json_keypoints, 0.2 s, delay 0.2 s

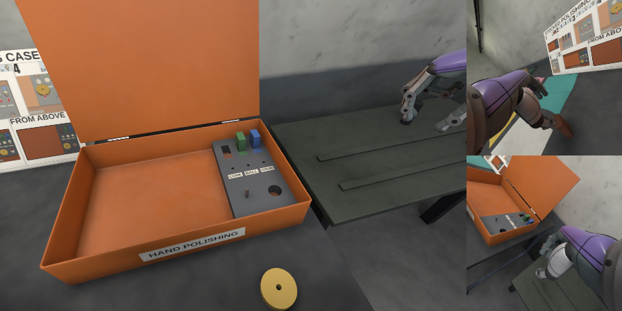R 415 -403 242, 0 0 -100, 88 48 0, 31, tips 15 24 125, 23 70 126, 6 69 125, -10 40 66. L 431 441 140, 18 23 -96, -58 -76 -29, 52, tips 15 -13 125, 24 -80 126, 7 -80 125, -10 -40 66. Base. Head -12 44. Camera 180 -17 452, 70 -15 -69, -21 -98 0
{"right": {"points": [414.8, -402.6, 362.4, 392.4, -414.8, 242.4, 437.4, -390.4, 242.4], "thumb": [14.6, 23.6, 124.9], "index": [23.5, 70.0, 125.6], "middle": [6.1, 69.5, 124.8], "ring": [-9.9, 40.4, 65.8]}, "left": {"points": [409.7, 413.1, 255.0, 410.1, 413.4, 129.8, 451.8, 467.9, 150.6], "thumb": [15.1, -13.3, 124.8], "index": [23.9, -79.6, 125.8], "middle": [6.8, -80.5, 125.3], "ring": [-9.9, -40.3, 65.8]}, "base": [0.0, 0.0, 0.000], "head": [-0.208, 0.767]}

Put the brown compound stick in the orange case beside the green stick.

{"right": {"points": [414.9, -402.5, 362.4, 392.5, -414.7, 242.4, 437.3, -390.4, 242.4], "thumb": [14.5, 23.8, 124.8], "index": [23.5, 70.3, 125.8], "middle": [6.1, 69.5, 124.7], "ring": [-9.9, 40.6, 65.7]}, "left": {"points": [405.8, 421.1, 253.2, 405.7, 421.3, 127.9, 446.9, 476.6, 148.7], "thumb": [15.3, -13.5, 124.8], "index": [23.9, -79.8, 125.8], "middle": [6.8, -80.1, 125.2], "ring": [-10.0, -40.8, 65.4]}, "base": [0.0, -0.1, 0.000], "head": [-0.207, 0.766]}
